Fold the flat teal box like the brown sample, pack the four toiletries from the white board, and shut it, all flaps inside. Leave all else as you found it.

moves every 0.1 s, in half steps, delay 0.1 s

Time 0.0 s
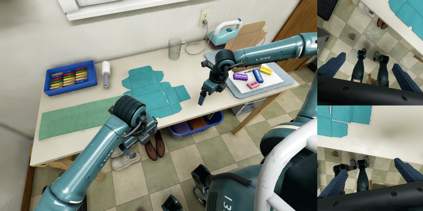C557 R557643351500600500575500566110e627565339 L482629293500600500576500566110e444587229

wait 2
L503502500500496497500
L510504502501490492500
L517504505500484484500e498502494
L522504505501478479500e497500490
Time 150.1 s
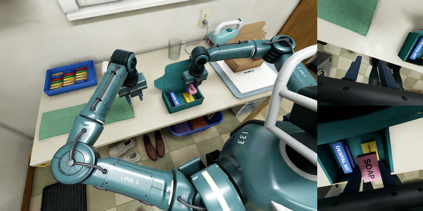C557 R540652370500600500594500533039e614593372 L472631339500600500592500540040e451588267

R502528509500498500500
R501556514
R502572512e495528504
R501570504
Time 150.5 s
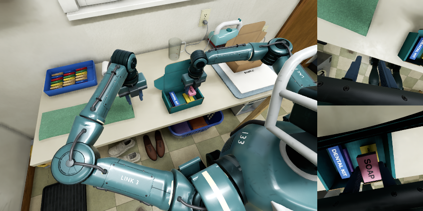C557 R540661373500600500594500534039e614597373 L472631339500600500592500540040e451588267

R500556500
R500536500
R500518500
hold
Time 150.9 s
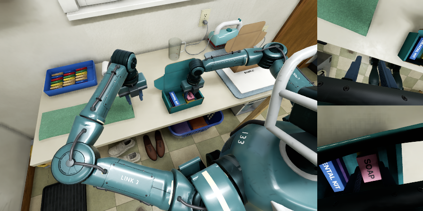C557 R540670373500600500594500534039e614601373 L472631339500600500592500540040e451588267

hold
hold
R500500500500500500512
hold
hold
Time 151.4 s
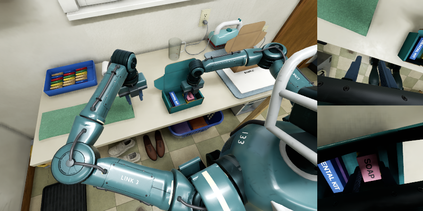C557 R540670372500600500594500534045e613601373 L472631339500600500592500540040e451588267

hold
R500490500
R500470500
R500442500
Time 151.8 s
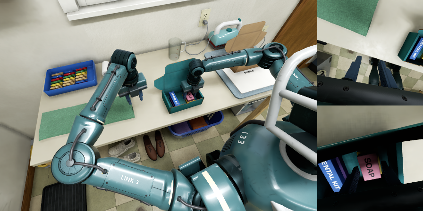C557 R540668372500600500594500534051e614600373 L472631339500600500592500540040e451588267

R500416500
R512404496
R531408488e533450496
R552420479e552452497
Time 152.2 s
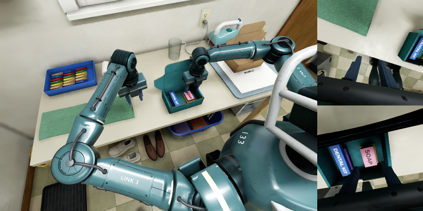C557 R543650371500600500594500534051e618591373 L472631339500600500592500540040e451588267

R570432472e566458496
R562454476e559476496
R531480488
hold
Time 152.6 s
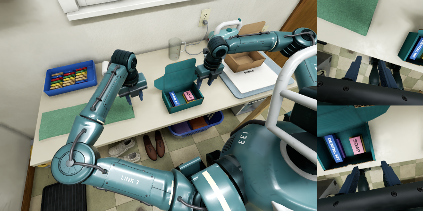C557 R554639367499600500594500534051e629586372 L472631339500600500592500540040e451588267

R500502500
hold
B499503498
B498509491
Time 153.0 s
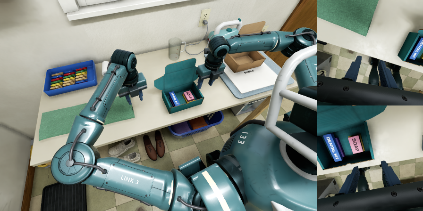C557 R554640367500600500594500534051e629586372 L472631339500600500592500540040e451588267

B496518483
B495524477
B494526476
B495524478
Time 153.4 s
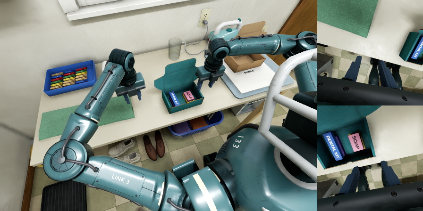C557 R553640363500600500596500529051e628586366 L470631340500600500594500535040e446588269

R500500500 B496517485
hold
hold
hold
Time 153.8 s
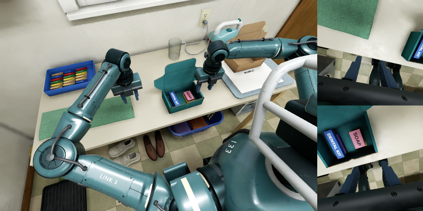C557 R551640361500600500597500525051e626586359 L467631340500600500595500532040e441588270

hold
hold
hold
hold
R503492510485516507491 L509500518506522498500
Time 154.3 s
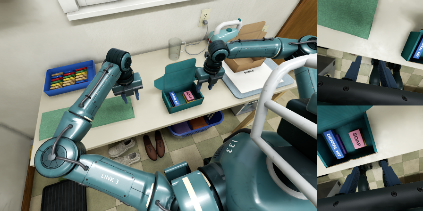C557 R552640361500600500597500525051e627586360 L468631340500600500595500532040e441588270

R507484518471532515500 L519498533509542495500
R510480525462542520500 L527498543512554496500
R507480525462542520500 L527498543513554494500
R504480525462540520500 L524498542513554494500
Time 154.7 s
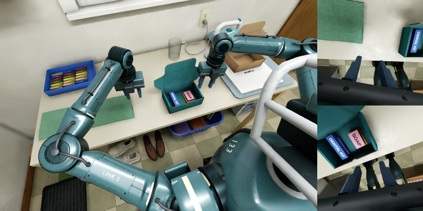C557 R553636365487597481599513502042e634591360 L472630347504600506600496503040e442589275

R504478525464540519500 L523498541512554496500
R506478526464540519500 L527498543512554496500e511500527
R506478526464540519500 L527498540513552494500e510500522
R504476527464540522500 L525496541513554494500
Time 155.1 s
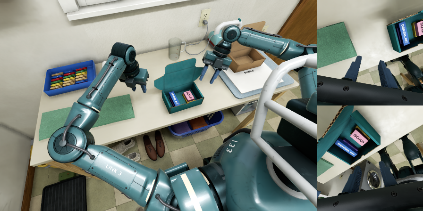C557 R554632370466587463592523469042e641596359 L477630355512599511593493465040e444590280

R505476529464540519500 L524498540512554493500
R505476529464540519500e532518492 L527498540512554493500
R505476532464540519500 L526498538513554494500
R505476532464540519500 L526496538512552496500
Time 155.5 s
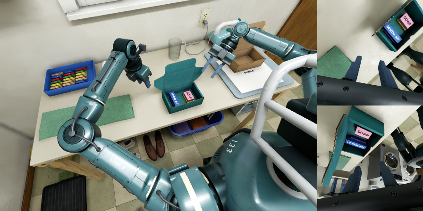C557 R555627376443569456575523438042e648601358 L483630363522597514572493431040e448592287

R505476532464540519500 L526496538512552496500
R502478532465540520500 L526498538513552494500
R498478532465540520500e528536487 L523498535513550494500e523506532
R492482535465536518500e518546491 L515498522509532498500e516498520
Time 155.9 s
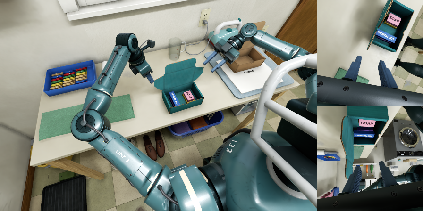C557 R556622383422548460551512415042e655607355 L488629371531594512541498409040e453594295

R486486537470532517500e505550496 L506498508503512500500
R468496543482520509500e475536510 L500500500
R454506545e448516521
R463506530e455504518
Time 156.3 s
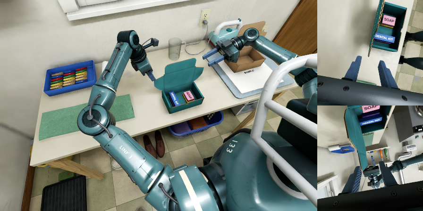C557 R551620391412534468534500406042e650614357 L490629373532594511532500405040e454594296

R486502511500500500500
hold
hold
hold
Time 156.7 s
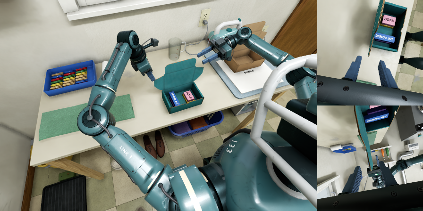C557 R548620394412534468534500406042e648614358 L489629373532594511532500405040e454594296

hold
R488504494 L507516502
R474510490 L512532506
R466514486500500500500 L515544506
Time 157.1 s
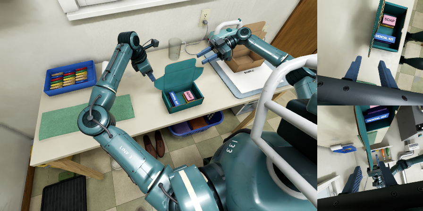C557 R547621393412534468534500406042e648614358 L490631373532594511532500405040e454594296

R466512486 L512542506
R467510485 L515542506
R470510488 L514538504
R481508492 L508524504
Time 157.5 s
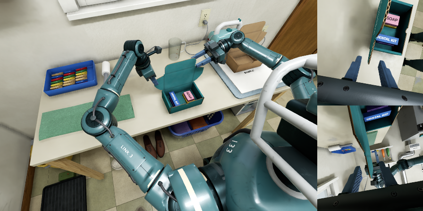C557 R539623390412534468534500406042e644616359 L494640375532594511532500405040e454599298

hold
R500500500 L501500502
hold
L500500500
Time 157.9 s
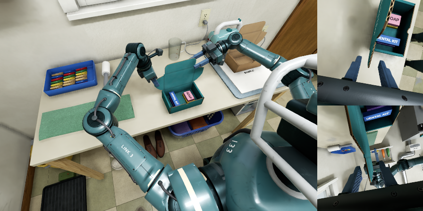C557 R538624390411534469533500406042e643616359 L494642375532594511532500405040e454600298

hold
hold
L500498500
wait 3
R500500500500500500460 L500500500500500500460
R500500500500500500460
R500500500500500500460
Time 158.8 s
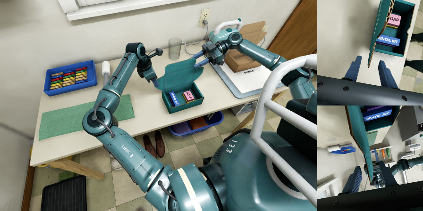C557 R538624390411534469533500406037e643616359 L494641375532594511532500405034e454600298

R500500500500500500467
hold
hold
hold
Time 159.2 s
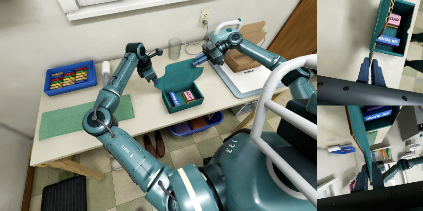C557 R538624390411534469533500406003e643616359 L494641375532594511532500405003e454600298

hold
R502500496514500504500
R504502492537500514500
R506504488555500520500
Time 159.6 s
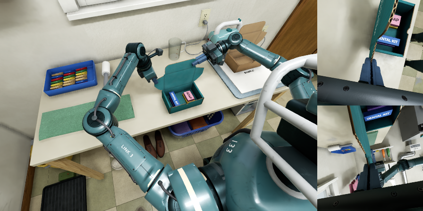C557 R538624389410534471533507406002e646617358 L494641375532594511532500405002e454600298

R504506486562498522500
R506508488564498523500e538522480
R504510489564498523500e535522480
R504512489563498524500e531532478
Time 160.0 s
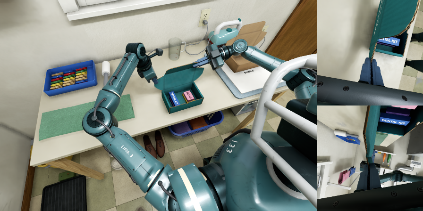C557 R539624387406531484529546416002e652621355 L494641375532594511532500405002e454600298

R504514489563498524500
R504514492563498524500
R502516493563498521500
R503518495563498521500
